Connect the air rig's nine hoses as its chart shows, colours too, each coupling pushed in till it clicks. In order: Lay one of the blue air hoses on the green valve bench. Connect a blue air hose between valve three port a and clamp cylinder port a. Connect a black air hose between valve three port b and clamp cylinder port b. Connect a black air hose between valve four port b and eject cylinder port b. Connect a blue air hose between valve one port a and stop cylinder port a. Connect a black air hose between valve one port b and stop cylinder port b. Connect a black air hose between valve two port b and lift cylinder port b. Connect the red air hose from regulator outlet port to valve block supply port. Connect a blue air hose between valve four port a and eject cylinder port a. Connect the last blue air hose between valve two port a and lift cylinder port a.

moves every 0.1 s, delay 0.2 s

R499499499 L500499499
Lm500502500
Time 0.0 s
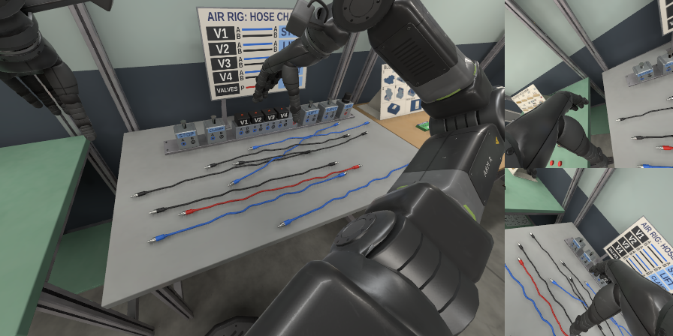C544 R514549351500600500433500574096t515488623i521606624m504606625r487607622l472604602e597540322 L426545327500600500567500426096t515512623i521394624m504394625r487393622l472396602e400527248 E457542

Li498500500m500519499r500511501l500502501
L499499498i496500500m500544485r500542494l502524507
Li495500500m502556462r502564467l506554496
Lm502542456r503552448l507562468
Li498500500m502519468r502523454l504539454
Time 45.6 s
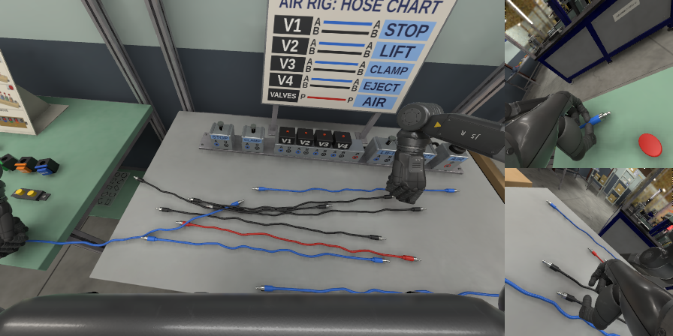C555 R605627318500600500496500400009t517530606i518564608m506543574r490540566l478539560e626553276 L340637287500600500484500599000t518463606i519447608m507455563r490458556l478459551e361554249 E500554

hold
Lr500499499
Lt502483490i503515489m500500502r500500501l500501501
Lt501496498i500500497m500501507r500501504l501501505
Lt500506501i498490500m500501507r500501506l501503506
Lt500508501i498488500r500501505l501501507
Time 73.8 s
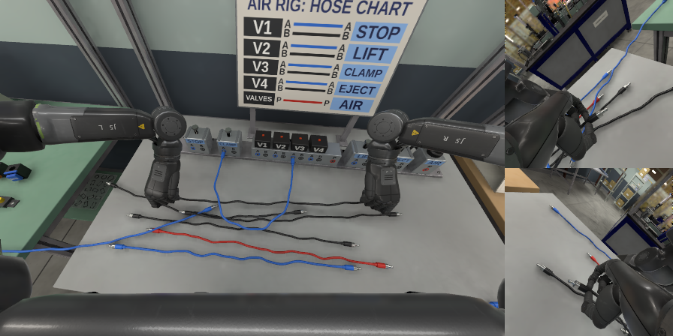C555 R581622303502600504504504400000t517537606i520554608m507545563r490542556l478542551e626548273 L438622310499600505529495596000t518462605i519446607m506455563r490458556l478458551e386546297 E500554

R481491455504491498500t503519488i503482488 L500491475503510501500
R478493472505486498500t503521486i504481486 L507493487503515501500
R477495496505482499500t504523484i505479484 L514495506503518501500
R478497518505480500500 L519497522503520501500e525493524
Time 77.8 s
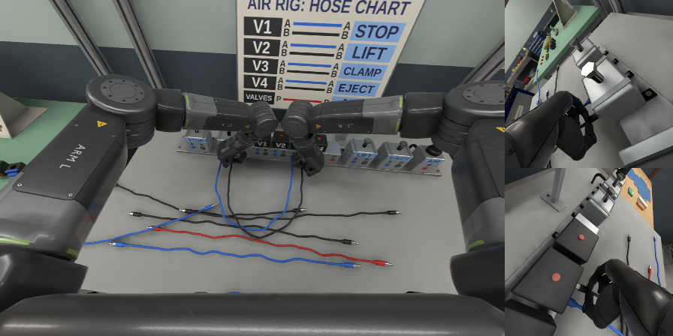C555 R540633343474596501594526480000t516537606i519554608m507545563r490543555l478542551e589551311 L482634351504599489600495492000t518462605i519446607m506455563r490458556l478458551e443554321 E500554

hold
R500499506t506523483 L499499507
R500498500 L499499501
R499497493 L499498494
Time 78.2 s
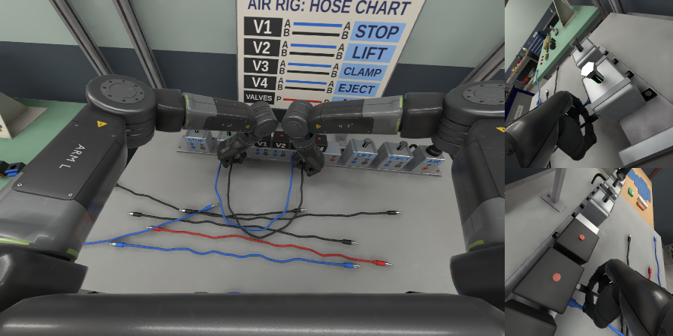C555 R540633343474596501594526480000t516538606i519554608m507545563r490543555l478542551e589551311 L482634351504599489600495492000t518462605i519446607m506455563r490458556l478458551e443554321 E500554

R499497489 L498498489
R498498486t505522485i505479484 L498497486
R499498489t504518489i504483488m500500499l500501499 L498497489
Rt504514492i503486491m500500498r500501499
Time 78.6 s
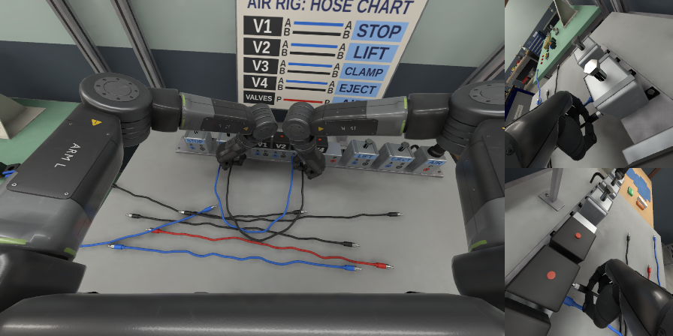C555 R540632338474596502594526480000t516538606i519553608m507545563r490543555l478542551e591551308 L481634346504599489600495492000t518462605i519446607m506455563r490458556l478458551e440553318 E500554

Rt503512494i502488493m500500499
Rl501500500
Rt503512493m500500501r500499501
hold
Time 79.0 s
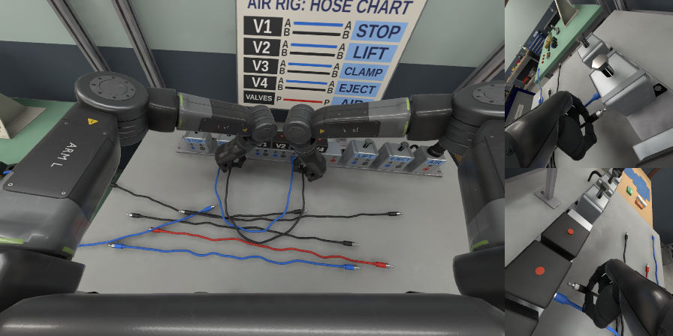C555 R540632338474596502594526480000t516537607i520554609m507546561r490544555l477543550e591551309 L481633345504599489600495492000t518462605i519446607m506455563r490458556l478458551e440553319 E500554

R499498499499501500500
R499498501495506501500
R500497504492511502500
R500498506493509502500
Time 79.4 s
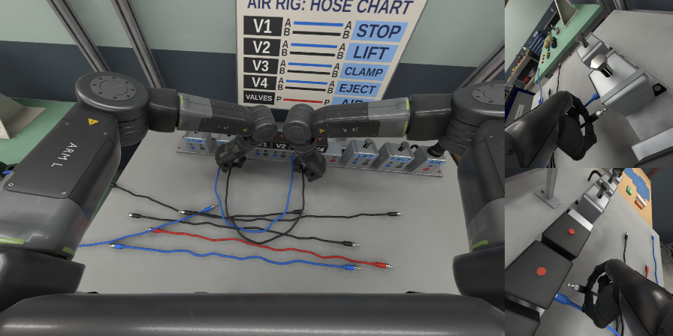C555 R540632338473596500594526477000t516537607i520554609m507546562r490543556l478542550e591551309 L481633345504599489600495492000t518462605i519446607m506455563r490458556l478458551e440553319 E500554

R501499507
R501500507
R501499507
R500498507
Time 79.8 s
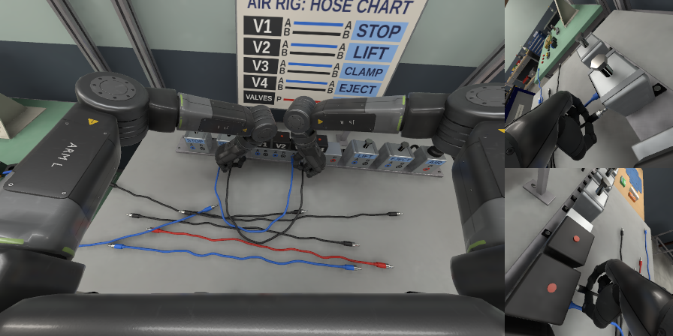C555 R540632341471596496591526468000t516537607i520553609m507546562r490543556l478542550e590552309 L481633345504599489600495492000t518462605i519446607m506455563r490458556l478458551e440553319 E500554

R500498507
Rt503514492i501487491l500499501
Rt504516490i502485489
Rt504518488i502482487
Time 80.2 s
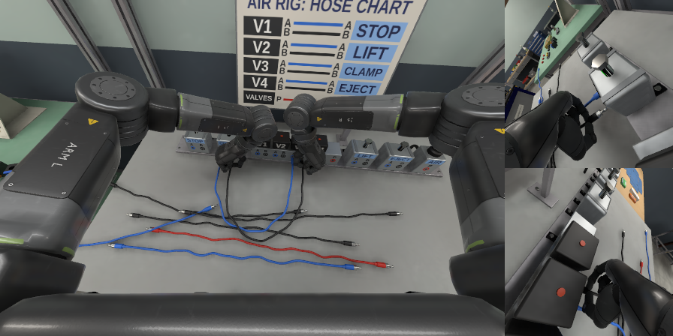C555 R541632343471596496591526468000t516538607i520554609m507546562r490543556l478542550e589552310 L481633345504599489600495492000t518462605i519446607m506455563r490458556l478458551e440553319 E500554

Rt505520486i504481485
Rt506522485i505479484
R500499504t506524482i505477481
R499499507t506524483
R499499510
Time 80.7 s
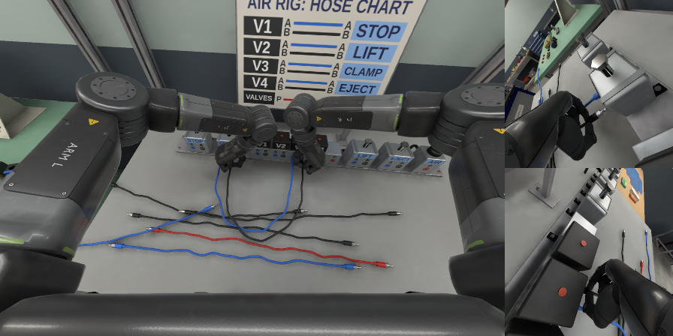C555 R540632343471596496591526468000t515538606i519554609m507546562r490543556l478541551e589552310 L481633345504599489600495492000t518462605i519446607m506455563r490458556l478458551e440553319 E500554

R500498510
R501497510
R501497510
R501498510
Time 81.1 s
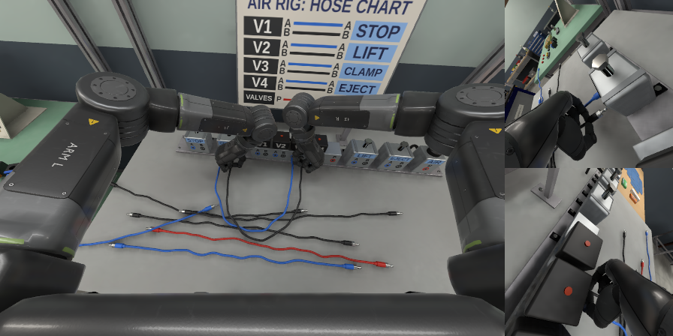C555 R540632345471596495591526468000t515538607i519554609m507546562r490543556l478541551e588553311 L481633346504599489600495492000t518462605i519446607m506455563r490458556l478458551e440553320 E500554

L500500501
hold
hold
R500498509
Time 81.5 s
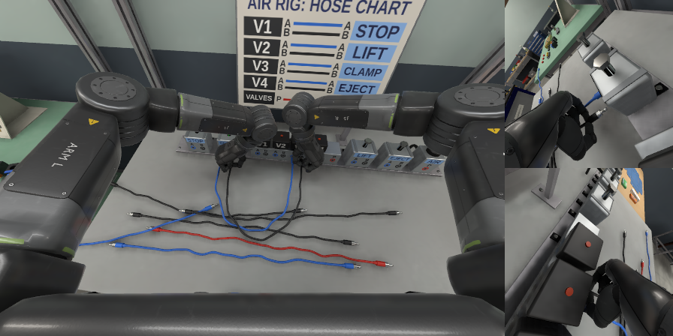C555 R540632345471596495591526468000t515539607i519554609m507546562r490543556l478541551e587553312 L481633346504599489600495492000t518462605i519446607m506455563r490458556l478458551e440553320 E500554

R499499509
hold
R500498508
R502496507
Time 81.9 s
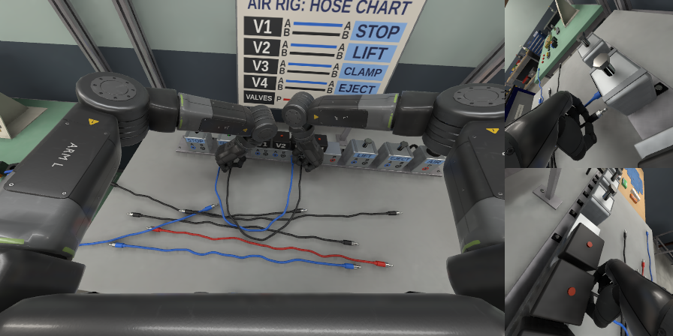C555 R540633346471596496591526468000t515539607i519554609m507546562r490543556l478541551e587553311 L481633345504599489600495492000t518462605i519446607m506455563r490458556l478458551e440553320 E500554

R503496507
R502496507
R501497507
hold
